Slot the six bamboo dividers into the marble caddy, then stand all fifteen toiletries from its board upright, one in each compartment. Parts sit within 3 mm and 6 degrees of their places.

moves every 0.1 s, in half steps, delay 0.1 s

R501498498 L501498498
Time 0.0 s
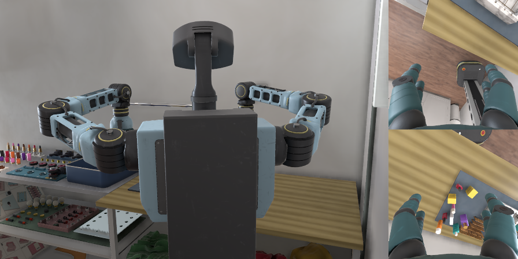C512 R551593590500600500400500496112t519434631i519566631m481566631r481434631e599549531 L431591576500600500600500504112t519566631i519434631m481434631r481566631e395548509

B501502500
B505506500
R499500497 B511511499
B516517499
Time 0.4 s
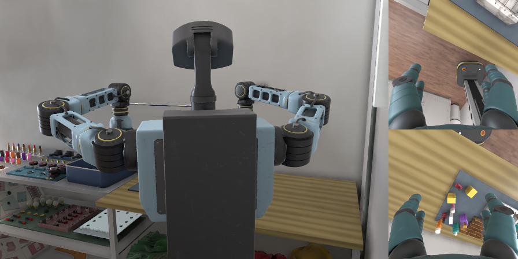C512 R549593591500600500400500496112t519434631i519566631m481566631r481434631e596549533 L429590578500600500600500504112t519566631i519434631m481434631r481566631e393548512

B521523499
B526529498
B530533498
L497500497 B533537498
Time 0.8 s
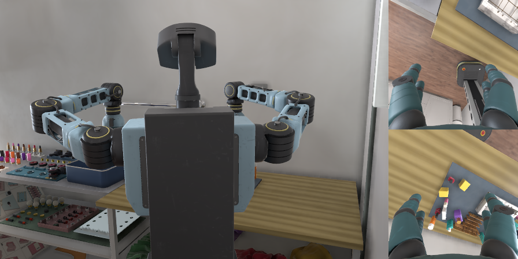C512 R537593602500600500400500497112t519434631i519566631m481566631r481434631e584549543 L417591589500600500600500504112t519566631i519434631m481434631r481566631e381548523

B537541498
B541545497
B543548497
B545550497
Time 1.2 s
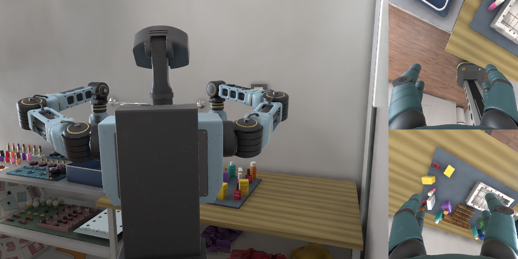C512 R518593618500600500400500497112t519434631i519566631m481566631r481434631e565549558 L398591607500600500600500503112t519566631i519434631m481434631r481566631e362548540

B547551497
B548552497
B548553497
B547553497
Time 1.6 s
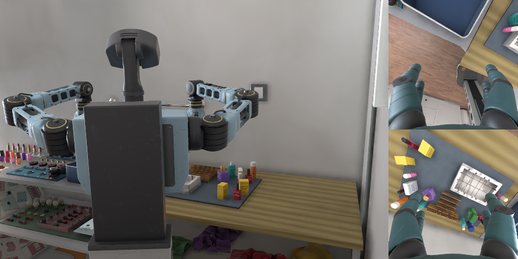C512 R499593635500600500400500498112t519434631i519566631m481566631r481434631e549549573 L379591625500600500600500502112t519566631i519434631m481434631r481566631e345548556

B547552497
B545550498
B543548498
B541545497
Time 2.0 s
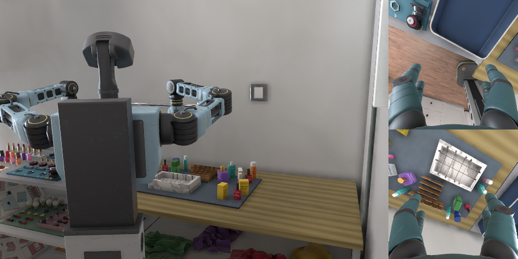C512 R474593657500600500400500499112t519434631i519566631m481566631r481434631e521549596 L354591647500600500600500501112t519566631i519434631m481434631r481566631e317548581

B539542497
B535538498
B530533498
B526529498
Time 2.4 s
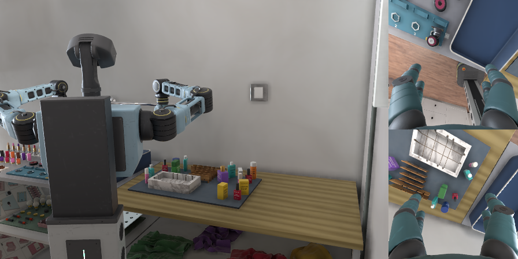C512 R460593671500600500400500500112t519434631i519566631m481566631r481434631e508549608 L340591662500600500600500500112t519566631i519434631m481434631r481566631e304548594

B521524499
B517519499
B512513500
B506507500
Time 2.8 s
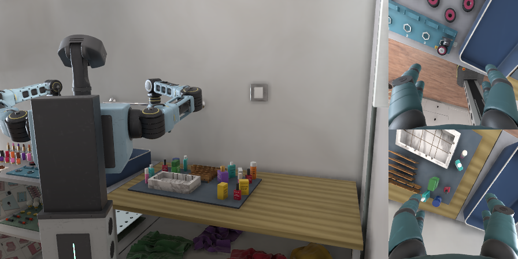C512 R450593679500600500400500500112t519434631i519566631m481566631r481434631e497549618 L330591671500600500600500500112t519566631i519434631m481434631r481566631e292548605

hold
hold
hold
hold
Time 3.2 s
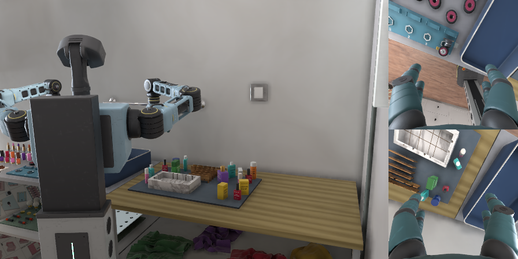C512 R450593679500600500400500500112t519434631i519566631m481566631r481434631e496549619 L330591671500600500600500500112t519566631i519434631m481434631r481566631e292548606

hold
hold
hold
hold
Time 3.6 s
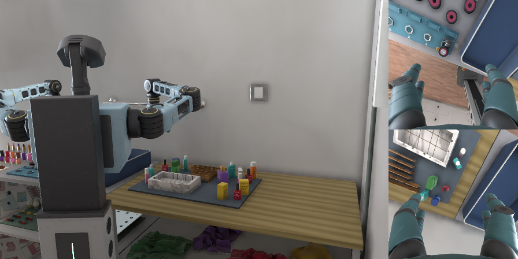C512 R450593680500600500400500500112t519434631i519566631m481566631r481434631e496549619 L330591671500600500600500500112t519566631i519434631m481434631r481566631e292548606

hold
hold
R503498499
R505496498500498500500t500506500i500494500m500494500r500506500
R514498497500494500500t500512500i500488500m500488500r500512500
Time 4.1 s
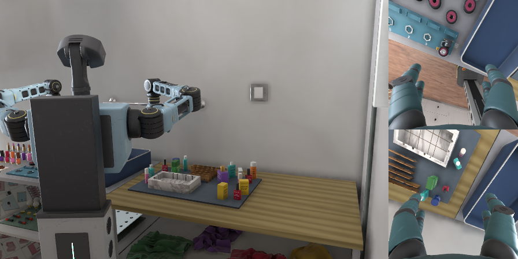C512 R450593680500600500400500500112t519434631i519566631m481566631r481434631e496549619 L330591671500600500600500500112t519566631i519434631m481434631r481566631e292548606

R521502495500490500500t500511500i500489500m500489500r500511500
R530510494500484500500t500511499i500489499m500489499r500511499
R536514494500482500500t500511500i500489500m500489500r500511500
R547520494500478500500t500511500i500489500m500489500r500511500
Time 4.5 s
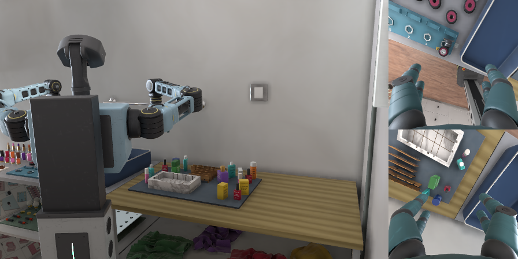C512 R453594679500600500400500494090t519448631i519553631m481553631r481447631e498550618 L330591671500600500600500500112t519566631i519434631m481434631r481566631e292548606

R552524494500474500500t500512500i500488500m500488500r500512500
R559530492500472500500t500512500i500489500m500489500r500511500
R563534492500470500500t500512500i500489500m500489500r500511500
R565536492500468500500t500512500i500488500m500488500r500512500
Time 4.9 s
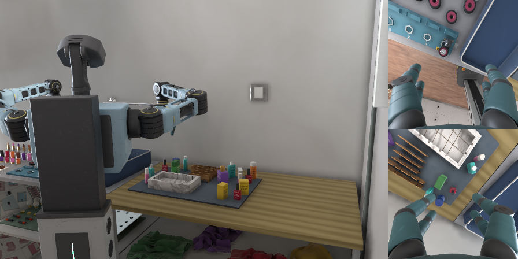C512 R464599679500600500403500477058t519464631i519538631m481538631r481462631e505553613 L330591671500600500600500500112t519566631i519434631m481434631r481566631e292548606

R565536492500468500500t500512500i500488500m500488500r500512500
R565536492501468498500t500512500i500488500m500488500r500512500e526512476
R563538492501468498500t500513500i500487500m500487500r500513500e523510479
R563538492500468500500t500506500i500487500m500487500r500513500
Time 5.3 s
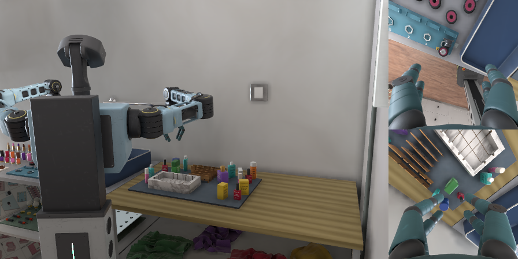C512 R474605678500600500408500460033t519478631i519527632m481527632r481473632e509556610 L330591671500600500600500500112t519566631i519434631m481434631r481566631e292548606

R562538493500468500500t500505500i500494500m500494500r500506500
R564538494500470500500i500494500m500494500r500506500
R564536494503470499500t500506499i500494498m500494498r500506498
R563538492501470498500t500501499i500498499m500498499r500502499
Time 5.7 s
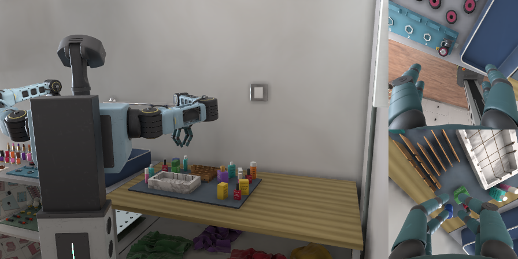C512 R487613677500600500420500441013t519486631i519515632m481515632r481485632e514559604 L330591671500600500600500500112t519566631i519434631m481434631r481566631e292548606

R561538491500468500500i500499500m500499500r500501500
R563538492500468500500
R560538493500470500500
R558538494501472498500t500500501
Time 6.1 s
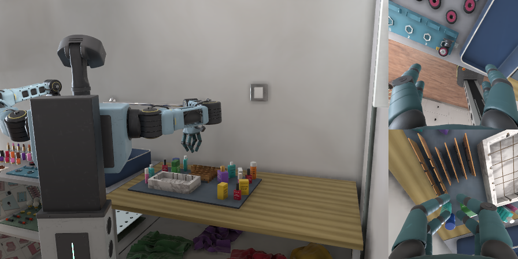C512 R497619676500600500431499427010t519487630i519513631m481513631r481487631e516561601 L330591671500600500600500500112t519566631i519434631m481434631r481566631e292548606

R554536493501472498500
R550532493502474501500
R545530493502478501500
R538528495500480500500
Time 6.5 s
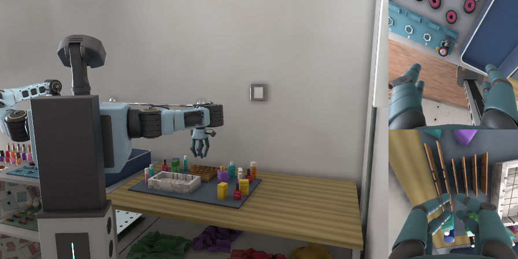C512 R507626675500600500445500416010t519487631i519513631m481513631r481487631e518564599 L330591671500600500600500500112t519566631i519434631m481434631r481566631e292548606

R534526496501482498500
R527524495501486498500
R523522496501490498500e499498504
R514522497500494500500e496500505
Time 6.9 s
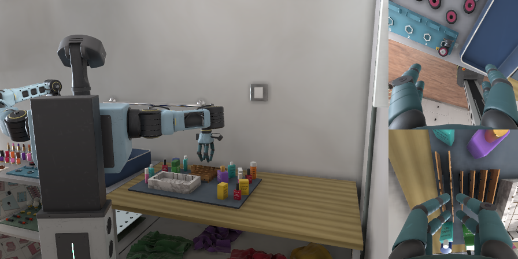C512 R514632674500600500456500410010t519487631i519513631m481513631r481487631e518565598 L330591671500600500600500500112t519566631i519434631m481434631r481566631e292548606

R505522498
R501524498
R499520497
R498512499
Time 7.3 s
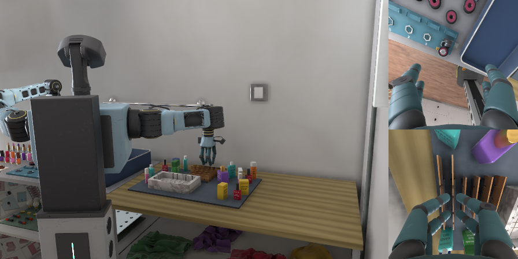C512 R516636674500600500457499410010t519487631i519513631m481513631r481487631e518566599 L330591671500600500600500500112t519566631i519434631m481434631r481566631e292548606

R499504497
R499502497
hold
hold
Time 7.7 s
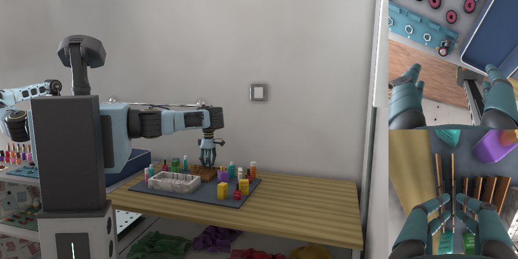C512 R516638674500600500457500410010t519487631i519513631m481513631r481487631e518567599 L330591671500600500600500500112t519566631i519434631m481434631r481566631e292548606

R498500499
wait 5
R500498496
R500496496
hold
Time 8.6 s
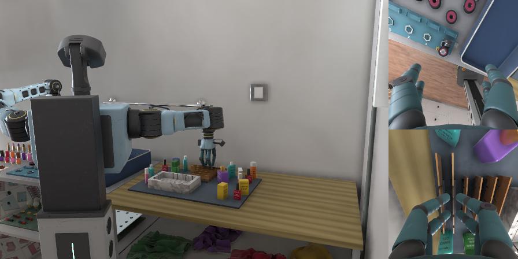C512 R515638674500600500457500410010t519487631i519513631m481513631r481487631e518567599 L330591671500600500600500500112t519566631i519434631m481434631r481566631e292548606

hold
hold
R499512497
R499524497501498498500
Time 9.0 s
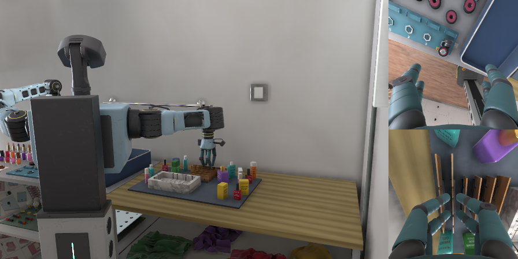C512 R516638674500600500457500410010t519487631i519513631m481513631r481487631e518567599 L330591671500600500600500500112t519566631i519434631m481434631r481566631e292548606

R499530497
R499524497t500506500i500495500m500495500r500505500
R501516498
R501508498t500506500i500495500m500495500r500505500
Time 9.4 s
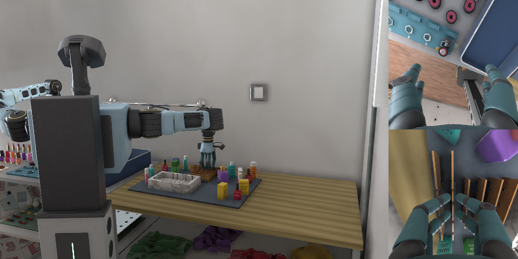C512 R515643674500600500458500409003t519491632i519510631m481510631r481490631e517568600 L330591671500600500600500500112t519566631i519434631m481434631r481566631e292548606

Rt500505500i500495500m500495500r500505500
R499500497t500504498i500495498m500495498r500504498
Rt500508495i500488494m500488494r500511494
Rt500512493i500481489m500482489r500517490
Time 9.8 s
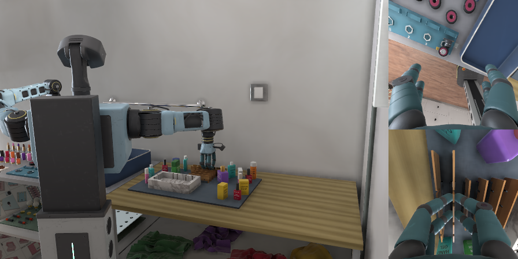C512 R516643674501600500458500409000t519493632i519508632m481508632r481493631e517568600 L330591671500600500600500500112t519566631i519434631m481434631r481566631e292548606

Rm500482490r500518491
R499496497t500512494r500517491
R499484497
R499466497502502501500
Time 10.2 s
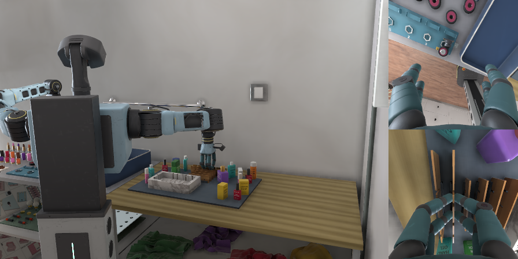C512 R516643674500600500458500409000t519494631i519507631m481507630r481493630e517568600 L330591671500600500600500500112t519566631i519434631m481434631r481566631e292548606

R494438493502510501500
R488418487500522500500
R475414476500548500500
R463428463499574502500
